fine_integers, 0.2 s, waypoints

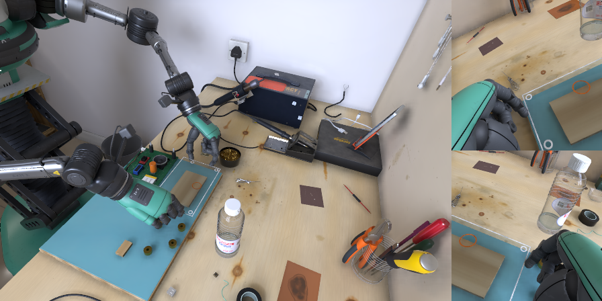R 672 -82 39, -2 38 -93, 100 5 0, 33, tips 15 14 124, 15 80 126, 6 44 74, -10 40 66, -21 39 59. L 662 112 38, 2 -29 -96, -100 -4 -1, 32, tips 14 -14 124, 15 -80 124, 6 -43 74, -10 -40 66, -22 -39 60. Base. Camera 926 -399 558, -27 72 -64, 91 41 7
67214,-8230,3949,-19552,-20568,-3873,3255,1472,1405,12443,1466,7965,12595,602,4356,7386,-975,4015,6584,-2110,3892,5929,66164,11237,3820,21112,-20218,3245,3221,1431,-1426,12422,1496,-7950,12442,609,-4343,7408,-982,-4001,6584,-2151,-3890,5954,0,0,0

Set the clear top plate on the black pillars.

67210,-8024,4506,-19528,-20543,-3912,3235,1772,1505,12443,1507,8002,12607,600,4357,7379,-978,4019,6560,-2142,3900,5883,66137,10921,4476,21067,-20239,3300,3177,1833,-1421,12522,1598,-7943,12543,608,-4344,7418,-985,-4004,6593,-2132,-3897,5953,3,5,2
